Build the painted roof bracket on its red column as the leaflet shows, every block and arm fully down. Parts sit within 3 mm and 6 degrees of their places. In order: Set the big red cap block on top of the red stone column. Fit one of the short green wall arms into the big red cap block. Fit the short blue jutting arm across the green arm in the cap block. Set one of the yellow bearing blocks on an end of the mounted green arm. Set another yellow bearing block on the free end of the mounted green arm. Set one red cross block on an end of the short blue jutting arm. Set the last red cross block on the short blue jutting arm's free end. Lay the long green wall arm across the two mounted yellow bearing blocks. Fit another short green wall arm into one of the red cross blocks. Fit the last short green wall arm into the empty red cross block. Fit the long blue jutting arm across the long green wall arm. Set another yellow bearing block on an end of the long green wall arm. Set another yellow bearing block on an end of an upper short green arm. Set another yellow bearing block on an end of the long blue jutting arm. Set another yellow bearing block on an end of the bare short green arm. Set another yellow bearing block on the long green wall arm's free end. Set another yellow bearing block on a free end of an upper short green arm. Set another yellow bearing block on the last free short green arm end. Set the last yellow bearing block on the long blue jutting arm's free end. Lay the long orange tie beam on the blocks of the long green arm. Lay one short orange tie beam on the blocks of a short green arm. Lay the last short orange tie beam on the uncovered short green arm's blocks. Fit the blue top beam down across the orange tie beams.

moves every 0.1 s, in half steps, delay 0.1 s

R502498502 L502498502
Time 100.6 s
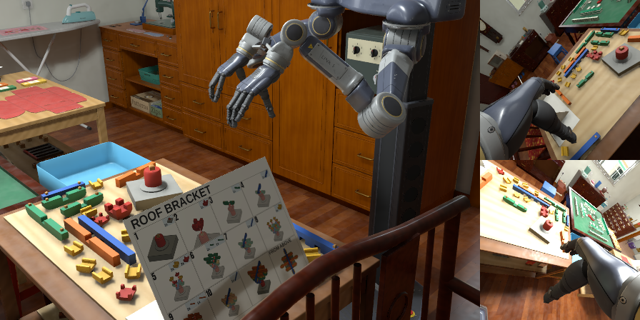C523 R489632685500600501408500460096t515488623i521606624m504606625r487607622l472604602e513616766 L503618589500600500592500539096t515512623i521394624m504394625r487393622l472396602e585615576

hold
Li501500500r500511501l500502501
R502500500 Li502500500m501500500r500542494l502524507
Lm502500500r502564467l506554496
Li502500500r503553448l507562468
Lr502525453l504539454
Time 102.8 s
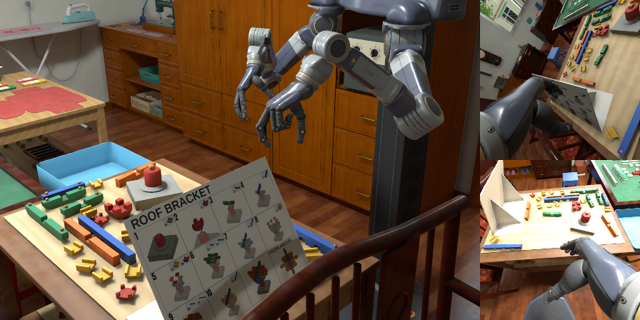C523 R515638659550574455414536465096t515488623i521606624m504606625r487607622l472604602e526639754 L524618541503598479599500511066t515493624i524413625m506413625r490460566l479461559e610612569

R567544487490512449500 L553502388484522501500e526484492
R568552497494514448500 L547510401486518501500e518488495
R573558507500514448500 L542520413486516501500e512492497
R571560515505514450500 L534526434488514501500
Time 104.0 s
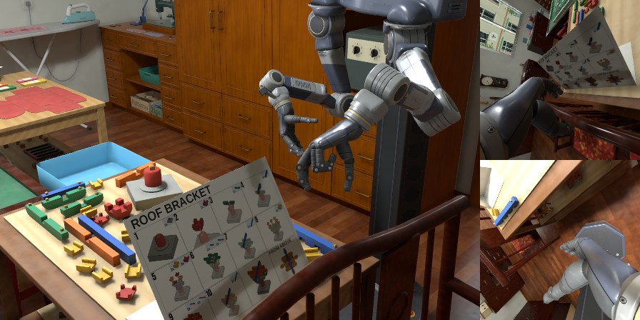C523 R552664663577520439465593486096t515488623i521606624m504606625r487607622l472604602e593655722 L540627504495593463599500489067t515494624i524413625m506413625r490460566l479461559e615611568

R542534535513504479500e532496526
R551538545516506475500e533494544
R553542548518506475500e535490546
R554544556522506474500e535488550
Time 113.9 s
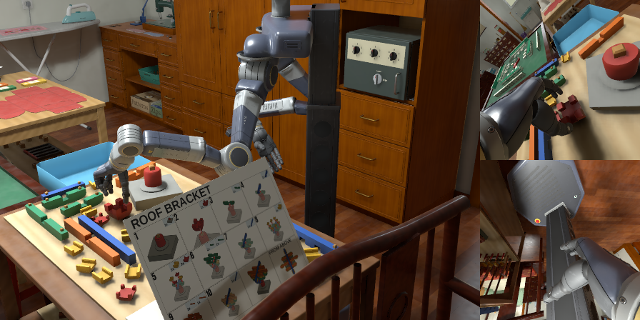C523 R522712734527513405535591522096t515488623i521606624m504606625r487607622l472604602e574668759 L403683609499600501575502433067t515494624i524413625m506413625r490460567l479461559e490658610

L502526504
L502532504
L502532502
L502526500
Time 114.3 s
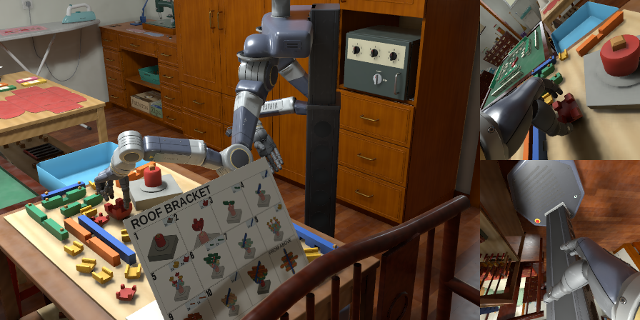C523 R522712734527513405535591522096t515488623i521606624m504606625r487607622l472604602e574668759 L403689610499600501575502433067t515494624i524413625m506413625r490460567l479461559e491660611

L502520502
L502514502
L502508502
hold
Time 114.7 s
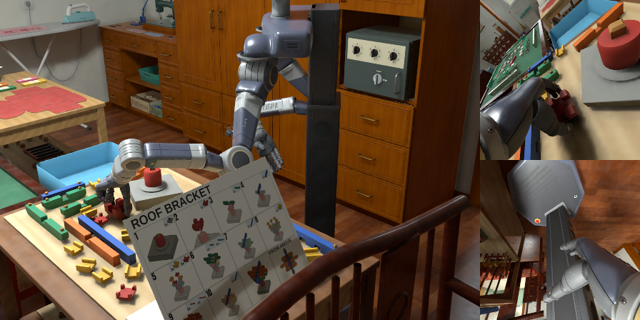C523 R522712734527513405535591522096t515488623i521606624m504606625r487607622l472604602e574668759 L403694610499600501575502433067t515494624i524413625m506413625r490460567l479461559e491662613

hold
hold
Lt500495500i500505500m500505500
hold
Lt500495500i500505500m500505500
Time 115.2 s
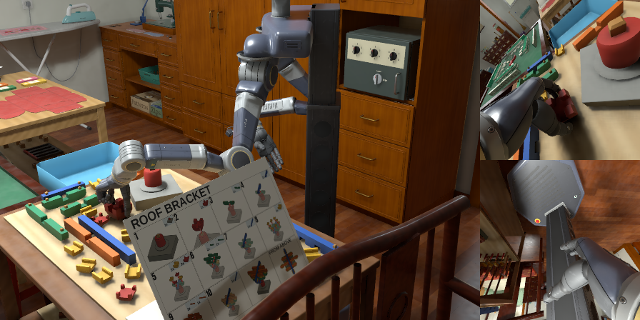C523 R522712734527513405535591522096t515488623i521606624m504606625r487607622l472604602e574668759 L403694610499600501575502433060t515491624i524416625m506416625r490460567l479461559e491662613

Lt500495500i500505500m500505500
Lt500496500i500505500m500505500
Lt500501500i500501500m500501500
Lt500495500i500501500m500502500r500500499
Lt500488499i499504500m500504499r500500497l500499498
Lt501483498i499506499m500506498l501500497
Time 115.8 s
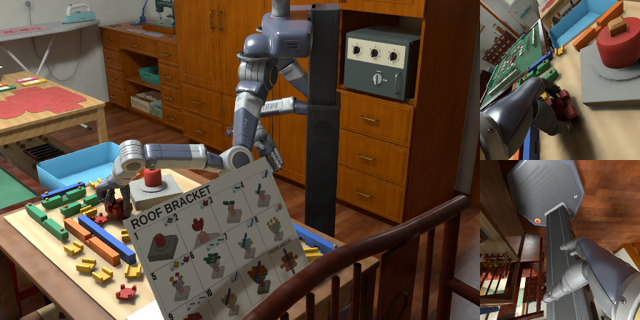C523 R522712734527513405535591522096t515488623i521606624m504606625r487607622l472604602e574668759 L403694610499600501575502433055t515489624i524419625m506419626r490460566l478461559e491662613

Lt501485498i499507499r500500497l501499497
L502494502t501485498i500509499m500509498r500500497l501499498
L502486502r500500497l501499498
L504470504500502500500r500500497l500500498
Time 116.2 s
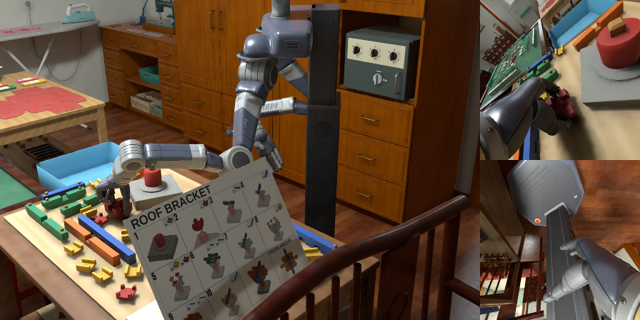C523 R522712734527513405535591522096t515488623i521606624m504606625r487607622l472604602e574668759 L403693610499600501575502433053t515487624i524419625m506419625r490460562l479460555e491661612

L509452509500506500500m500508499r500500497l500500498
L517434521500510502500e501484484
L526420534500514500500r500499497l500499498e503482482
L537414550500520500500e499484484
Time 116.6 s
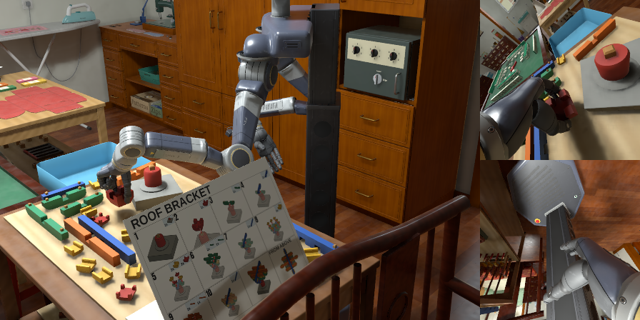C523 R522712734527513405535591522096t515488623i521606624m504606625r487607622l472604602e574668759 L407680614498600501569502428053t515488624i524420625m507419625r490460559l479460553e491658609

L546416561500526500500
L553428569500530500500r500499498l500499498
L555444572500532500500e500492494
L551464569502530498500e509486485
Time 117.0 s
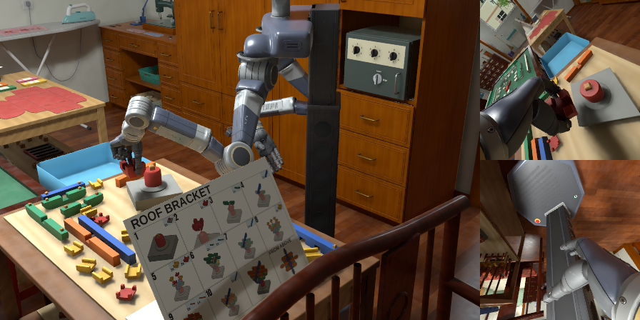C523 R522712734527513405535591522096t515488623i521606624m504606625r487607622l472604602e574668759 L417665628498600501553502415053t515488624i524420625m507419625r490458556l478458551e491657608

L546480559502526498500r499498499e517480479
L537492548502522500500e517486483
L527498536502516500500e511490489
L516500523500510498500e509490489
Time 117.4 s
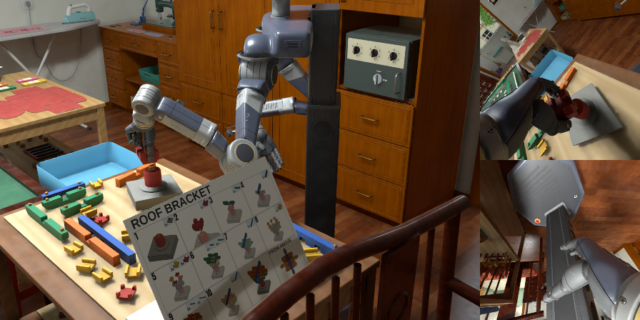C523 R522712734527513405535591522096t515488623i521606624m504606625r487607622l472604602e574668759 L425662639499600502538502407053t515488624i524420625m507419625r490457555l478458550e495654604

L509502509e509488489
L504504504e510496493
L502508502502500500500e508504499
L502510502
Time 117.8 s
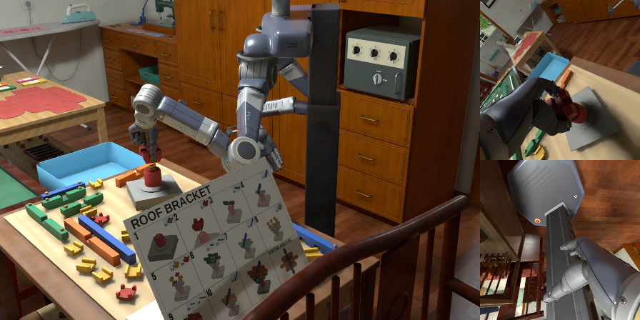C523 R522712734527513405535591522096t515488623i521606624m504606625r487607622l472604602e574668759 L426664640499600502536502407053t515488624i524420625m507419625r490457555l478458550e496652603

L502508502
L502504502
hold
L502500500
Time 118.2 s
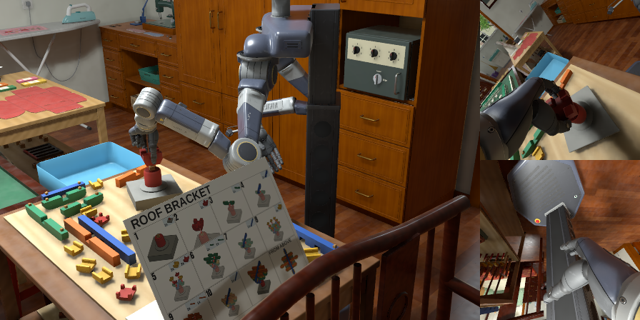C523 R522712734527513405535591522096t515488623i521606624m504606625r487607622l472604602e574668759 L426665640500600502536502407053t515488624i524420625m507419625r490457555l478458550e497653603

hold
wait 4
L500502504500498502500
L500506504
L500506502t502485499
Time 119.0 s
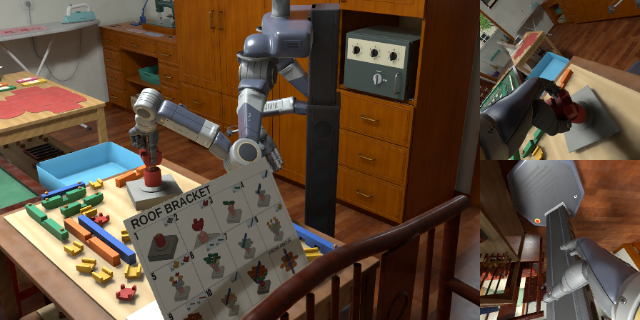C523 R522712734527513405535591522096t515488623i521606624m504606625r487607622l472604602e574668759 L426666640499600502537502407053t515488624i524420625m507419625r490457555l478458550e497654604

L502508502
L502512502
L502516502
L502514502
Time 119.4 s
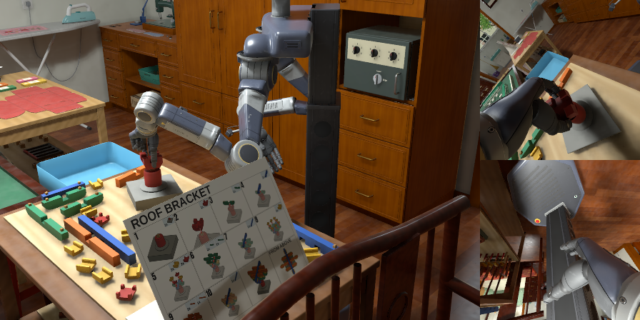C523 R522712734527513405535591522096t515488623i521606624m504606625r487607622l472604602e574668759 L426669640499600502537503407053t516488625i524420625m507420625r490457555l478458550e498656605

L502510502
L502506502
hold
hold
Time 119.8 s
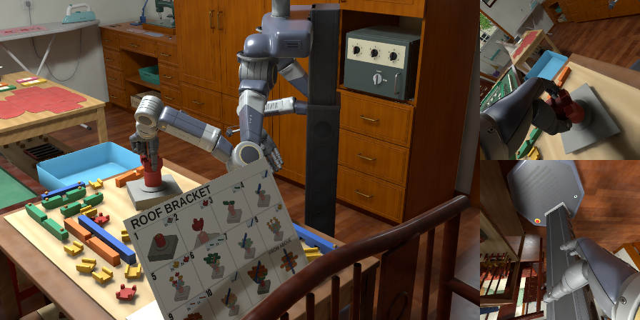C523 R522712734527513405535591522096t515488623i521606624m504606625r487607622l472604602e574668759 L426671640499600502537502407053t516488625i524420625m507420625r490457555l478458550e499657606

hold
Lt500492500i499504500m500504500
Lt500501500i500501500m500501500
Lt500502500i500498500m500498500
L502500500t500502500i500497500m500497500
Lt500503500i500496500m500496500
Lt500505500i500494500m500494500r500501502l500501501
Lr501504504l501502505
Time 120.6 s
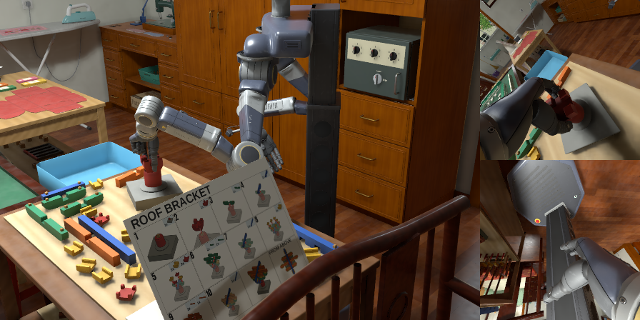C523 R522712734527513405535591522096t515488623i521606624m504606625r487607622l472604602e574668759 L426671640499600502537502407060t516491625i524416625m507416626r490457555l478458550e499657606

Lt499502500r500501505l500502504
Lr500501503l501502506
Lr500500506
L502494502l501501504
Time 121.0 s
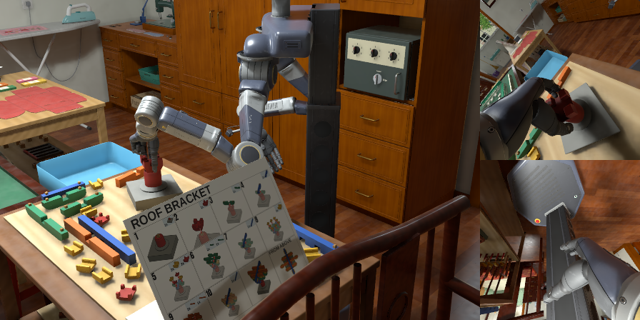C523 R522712734527513405535591522096t515488623i521606624m504606625r487607622l472604602e574668759 L426671640499600502537502407067t515494625i524412625m507412625r490459561l478461556e499657606

L502488502r500500505
L502478502r500500502
L502464502
L498452500500498500500
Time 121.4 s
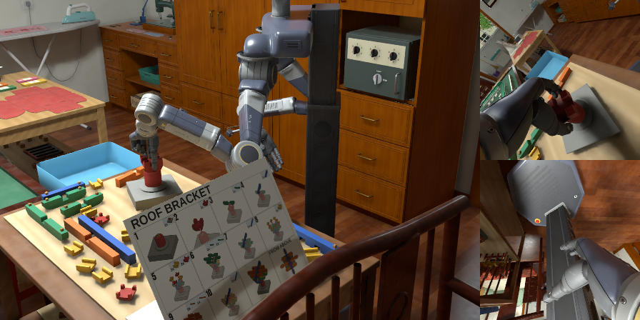C523 R522712734527513405535591522096t515488623i521606624m504606625r487607622l472604602e574668759 L426668640499600502537502407067t515494625i524412625m507412625r490460566l479461559e497655604

L490448499500496500500e479468481
L478454496500492500500l500500501e475464482
L463466492500488500500
L445486488500484500500
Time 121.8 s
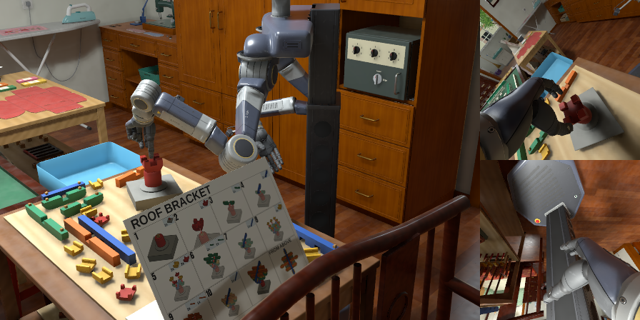C523 R522712734527513405535591522096t515488623i521606624m504606625r487607622l472604602e574667759 L423658639499600502540502408067t515494625i524412625m507412625r490460566l479461559e493649601

L429506483498478500500
L416528480498474500500
L406546478498472500500e461492511
L404560476498472500500e463496515
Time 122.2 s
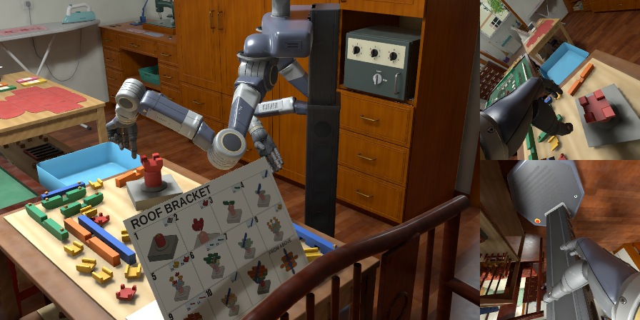C523 R522712734527513405535591522096t515488623i521606624m504606625r487607622l472604602e574668759 L405661635500600502556502417067t515494625i524412625m507412625r490460566l479461560e483645603

L410572478498472500500e463504523
L425574483498476502500e470510524
L439566486498480502500
L457548489498486502500
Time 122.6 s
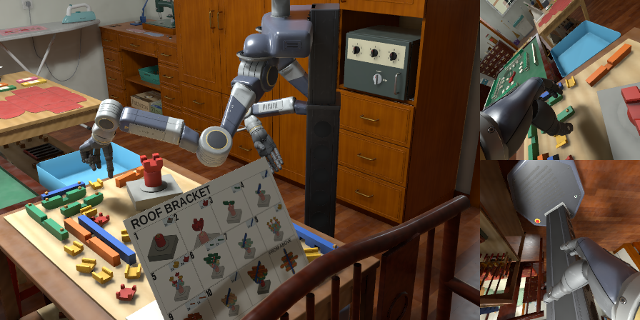C523 R522712734527513405535591522096t515488623i521606624m504606625r487607622l472604602e574668759 L386676630500600501571500429067t515494625i524412625m507412625r490460566l479461560e475646607

L476528494498492502500
L490514499498496502500
L496506500
hold
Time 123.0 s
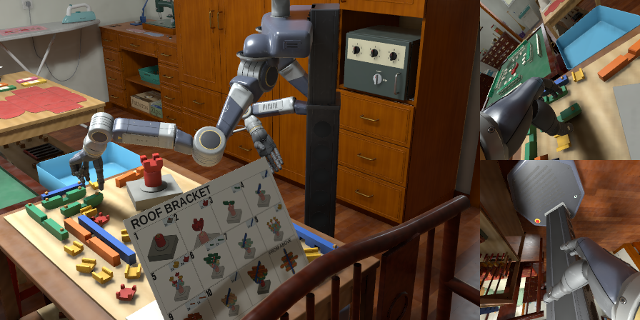C523 R522712734527513405535591522096t515488623i521606624m504606625r487607622l472604602e574667759 L381682629500600500574500433067t515494625i524412625m507412625r490460566l479461560e473646609

hold
hold
L502498500500498500500
hold
L502498502
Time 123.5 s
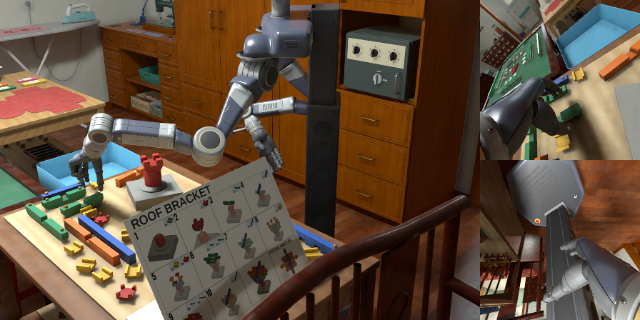C523 R522712734527513405535591522096t515488623i521606624m504606625r487607622l472604602e574668759 L381682629500600500575500434067t515494625i524412625m507412625r490460566l479461560e473646609

hold
hold
L502508502t500493500i500509500m500508500
L502518502t500489500i500512500m500512500
L502526502i500512500m500512500
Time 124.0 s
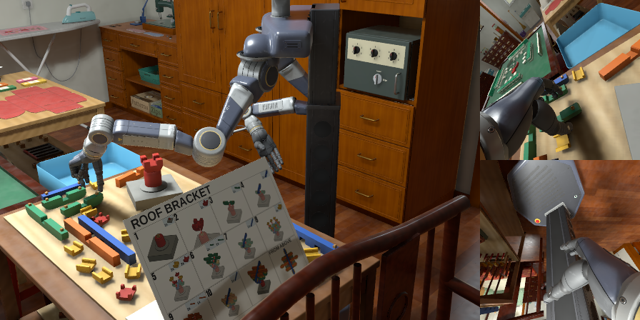C523 R522712734527513405535591522096t515488623i521606624m504606625r487607622l472604602e574668759 L381684629500600500575500434055t515489625i524419625m507419626r490460566l479461560e473647610

L502532502t500490500i500512500m500512500
L502530502t500490500i500505500m500505500
L502526502i500505500m500506500
L502520502t500498499m500503499l500500499
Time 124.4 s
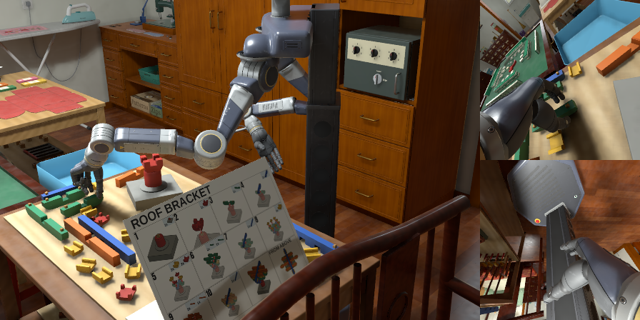C523 R522712734527513405535591522096t515488623i521606624m504606625r487607622l472604602e574668759 L381691629500600500575500434034t515477625i524429625m507429626r490460566l479461560e474650611

L502514502t500495498i499506499m500506498r500500498l500499498
L502508502t500498500i500501500m500501500r499500500l500499500
Lt500492499i499502500m500502500r500500499l501500499
L502500502t501489498i500503499m500504499r500500497l501500497
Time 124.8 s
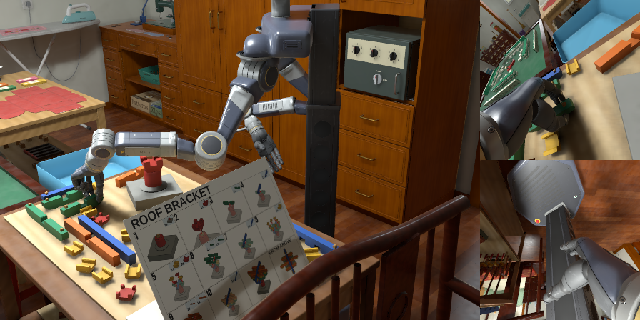C523 R522712734527513405535591522096t515488623i521606624m504606625r487607622l472604602e574668759 L381693629500600500575500434026t515474624i524432625m507432625r490460565l478461559e474651612

Lt500502500i500499500m500499500r500500501l500500501
hold
Lt499508502m500496501r500500502l500500502
Lt500499501i500503501m500503501r500500501
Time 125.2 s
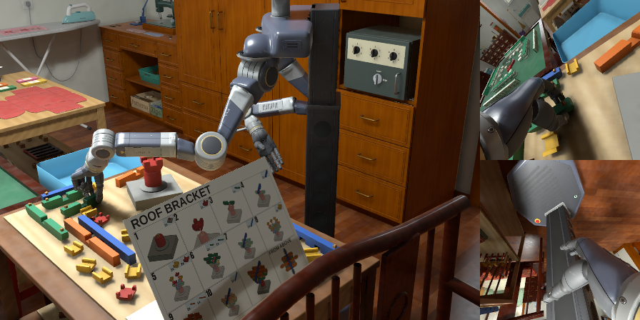C523 R522712734527513405535591522096t515488623i521606624m504606625r487607622l472604602e574668759 L381694629500600500575500434028t515475624i524432625m507432625r490460566l478461560e474651612

Lt500496500i500504500
Lt500494500i500505500m500505500
Lt500495500i500506500m500506500
Lt500496500i500505500m500506500
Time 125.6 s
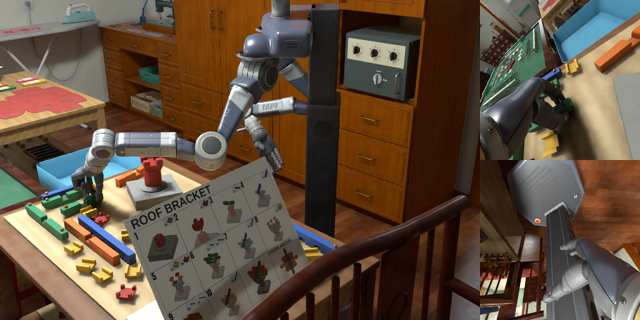C523 R522712734527513405535591522096t515488623i521606624m504606625r487607622l472604602e574668759 L381694629500600500575500434019t515470625i524436626m507436626r490460566l479461559e474651612

Lt500501500i500503500m500501500
Lt501490497i499504498m499504498r500500499
Lt502480493i499508497m499508496r500500497l501500497
L502496500t503473490i498511496m499511495
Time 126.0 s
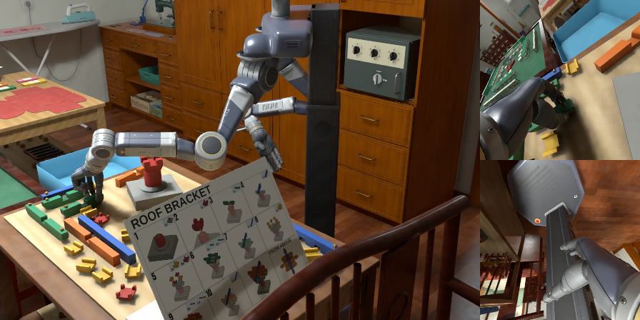C523 R522712734527513405535591522096t515488623i521606624m504606625r487607622l472604602e574668759 L381694629500600500575500434016t515469624i524438625m506438625r490460565l479461559e474651612

L502490502i498511496m500511495r500500497
L502480502i498512496m499512494r500500497l501500498
L506464504500498500500l501500498e503488488
L513448507500492500500t502476491r500500497l500500498e511486481
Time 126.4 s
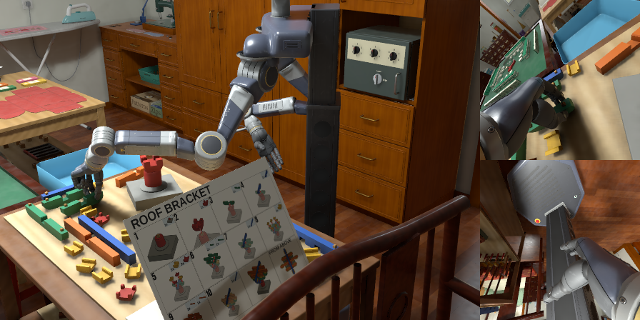C523 R522712734527513405535591522096t515488623i521606624m504606625r487607622l472604602e574668759 L381690629500600500575500434015t515468624i524438625m506438625r490460561l479461555e475650611

L523432510500484500500r500500497l500500498
L533420518500476500500
L546414523500468500500r500499497l500499498
L556416528500460500500
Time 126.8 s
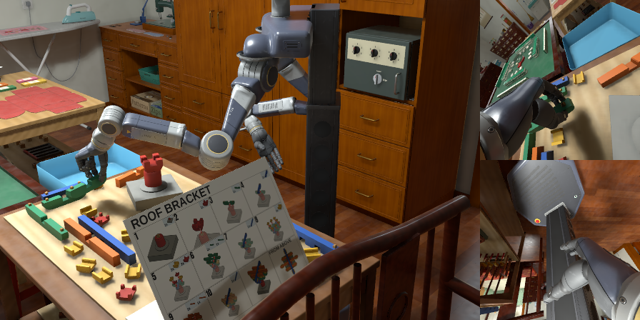C523 R522712734527513405535591522096t515488623i521606624m504606625r487607622l472604602e574668759 L388673632500600500586500448014t515468624i524439625m505438625r490460558l479460553e480649606

L569420535500450500500
L577426541500442498500m500512495r500499499l500499499e525496486
L581440545500438498500e513494491
L581456545500438500500e500498498
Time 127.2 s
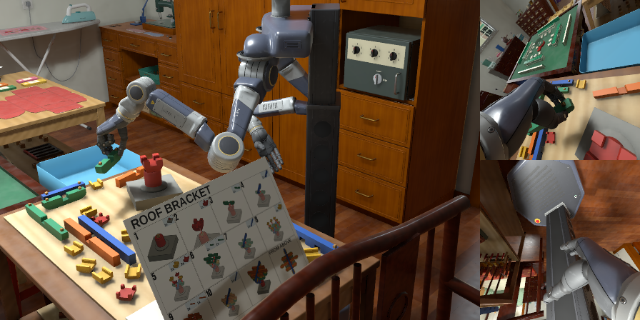C523 R522712734527513405535591522096t515488623i521606624m504606625r487607622l472604602e574667759 L401659639499600500598501482014t515468624i524439625m506438625r490459557l478459552e485649604

L575474539502444500500r499499499l500499499e490500505
L564488534500450498500
L552496529500460498500
L542498523500470498500e480486501
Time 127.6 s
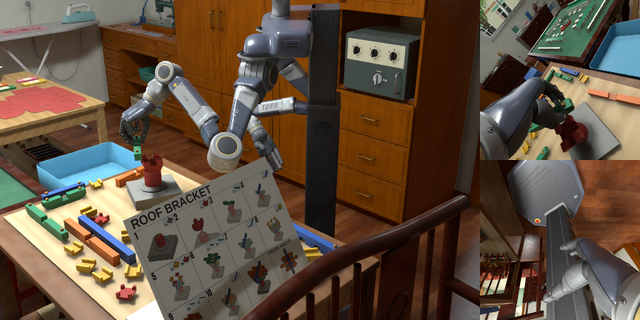C523 R522712734527513405535591522096t515488623i521606624m504606625r487607622l472604602e574668759 L417654648498600500597502525015t515468624i524439625m506438625r490458556l478458551e484650605

L529500516500478496500e481478493
L519500511500486498500e487480491
L510502505e497482490
L504504502e503484490
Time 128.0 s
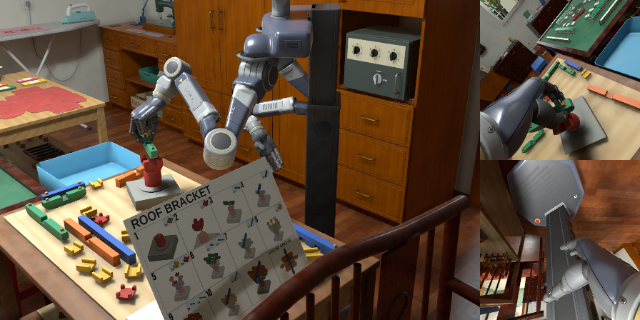C523 R522712734527513405535591522096t515488623i521606624m504606625r487607622l472604602e574668759 L422654650499600500593501537015t515468624i524439625m506438625r490458556l478458551e482645603

L502508502500500498500e505490492
L502510502e505490492
L502510502e507490489
L502506500e507490489
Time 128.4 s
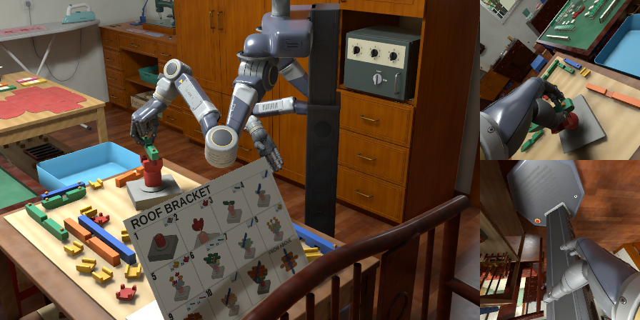C523 R522712734527513405535591522096t515488623i521606624m504606625r487607622l472604602e574668759 L422657650500600500593500537015t515468624i524439625m506438625r490458556l478458551e483643601

L502502500e504492494
hold
hold
L502502502498500500500
L502506502496500502500
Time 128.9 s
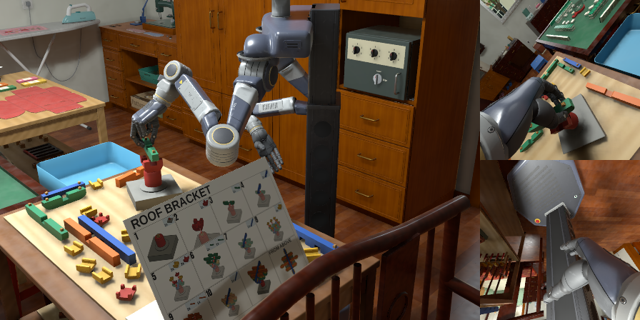C523 R522712734527513405535591522096t515488623i521606624m504606625r487607622l472604602e574668759 L422657650500600500593500537015t515468624i524439625m506438625r490458556l478458551e483642601

L502506502494500502500
L502504502
L502506502
L502512502
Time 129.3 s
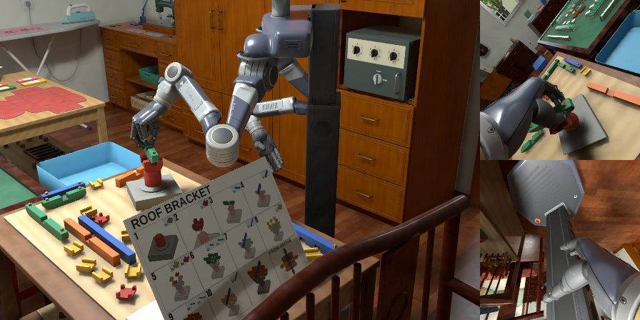C523 R522712734527513405535591522096t515488623i521606624m504606625r487607622l472604602e574668759 L422659650499600497593502537015t515468624i524439625m506438625r490458556l478458551e484643601

L502514500
L502516500
L502514502
L502510502
